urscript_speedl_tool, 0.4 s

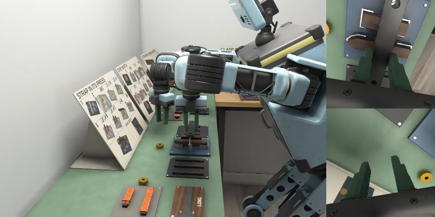R -13 428 1215, 0 100 0, 63 0 -78, 35. L 97 412 1075, 0 100 0, 99 0 -14, 25. Base. Camera 500, -1 30 96, 100 2 0

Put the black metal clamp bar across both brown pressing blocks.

speedl(in_tool([0.000, 0.000, 0.000, 0.00, 0.00, 0.00]), a=5) # right
rq_move(174) # right
speedl(in_tool([0.012, -0.003, 0.007, 0.00, 0.00, 0.00]), a=5) # left
rq_move(255) # left
set_base([0.000, 0.000, 0.000])
